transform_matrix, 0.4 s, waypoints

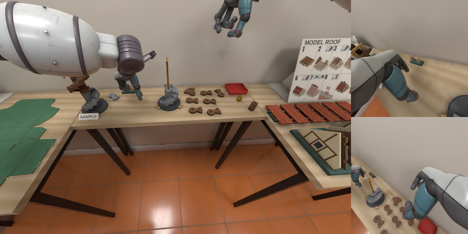R 789 -224 305, -10 28 -96, 94 34 0, 27, tips 24 25 133, 25 91 135, 9 54 93. L 768 177 68, 7 -5 -100, -62 -78 -1, 51, tips 22 -9 153, 22 -105 155, 9 -54 92. Base. Camera 256 -5 433, 68 -4 -73, -6 -100 0
right matrix: -0.323 0.941 -0.099 0.789 0.900 0.338 0.277 -0.224 0.294 0.001 -0.956 0.305; gripper: 0.027; thumb: 0.024 0.025 0.133; index: 0.025 0.091 0.135; middle: 0.009 0.054 0.093
left matrix: 0.778 -0.624 0.074 0.768 -0.622 -0.781 -0.050 0.177 0.089 -0.007 -0.996 0.068; gripper: 0.051; thumb: 0.022 -0.009 0.153; index: 0.022 -0.105 0.155; middle: 0.009 -0.054 0.092
base: 0.000 0.000 0.000

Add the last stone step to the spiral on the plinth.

right matrix: -0.323 0.941 -0.099 0.789 0.900 0.338 0.276 -0.224 0.294 0.000 -0.956 0.304; index: 0.024 0.091 0.135; middle: 0.009 0.054 0.092
left matrix: 0.703 -0.711 0.005 0.833 -0.711 -0.703 0.018 0.312 -0.009 -0.016 -1.000 0.054; thumb: 0.021 -0.009 0.153; index: 0.022 -0.107 0.155; middle: 0.009 -0.054 0.093
